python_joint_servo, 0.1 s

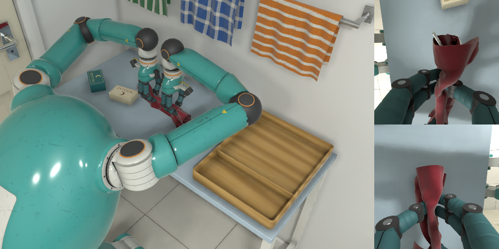R joints 123 52 -65 112 -77 99 90, 433 -50 112, -1 -1 -100, -100 1 1, 1, tips 0 -16 145, 12 2 146, -12 2 146. L joints 119 52 -61 114 -79 101 90, 430 55 112, 0 0 -100, 100 0 0, 0, tips 0 13 144, 12 0 145, -12 1 146. Torso joints 307. Base. Camera -294 -730 966, 56 47 -68, 65 -76 1
right.servo_j([2.145, 0.910, -1.143, 1.961, -1.350, 1.724, 1.568])
right.gripper.move(0.001)
right.move_thumb(0.000, -0.016, 0.145)
right.move_index(0.012, 0.002, 0.146)
right.move_middle(-0.012, 0.002, 0.146)
left.servo_j([2.085, 0.914, -1.066, 1.995, -1.379, 1.763, 1.577])
left.gripper.move(0.000)
left.move_thumb(0.000, 0.013, 0.144)
left.move_index(0.012, 0.000, 0.145)
left.move_middle(-0.012, 0.001, 0.146)
torso.move(0.307)
base.move(0.000, 0.000, 0.000)

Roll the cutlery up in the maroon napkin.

right.servo_j([2.140, 0.912, -1.144, 1.964, -1.357, 1.719, 1.567])
right.gripper.move(0.000)
right.move_thumb(0.000, -0.006, 0.141)
right.move_index(0.012, -0.006, 0.142)
right.move_middle(-0.012, -0.006, 0.143)
left.servo_j([2.083, 0.915, -1.068, 2.001, -1.387, 1.760, 1.580])
left.move_thumb(0.000, 0.007, 0.141)
left.move_index(0.012, 0.005, 0.143)
left.move_middle(-0.012, 0.008, 0.142)
